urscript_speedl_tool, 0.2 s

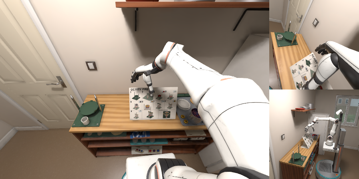R 46 395 479, -2 100 2, -62 -3 78, 136, tips 21 -23 171, 30 157 173, 6 157 173, -18 158 168, -40 155 141. Base. Camera 774, 0 65 76, 100 0 0

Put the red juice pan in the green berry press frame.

speedl(in_tool([-0.203, -0.121, -0.051, 0.01, -0.01, 0.38]), a=5)
rq_move(0)
set_thumb([0.000, 0.000, 0.000])
set_index([0.000, 0.000, 0.000])
set_middle([0.000, 0.000, 0.000])
set_ring([0.000, 0.000, 0.000])
set_little([0.000, 0.000, 0.000])
set_base([0.000, 0.000, 0.00])
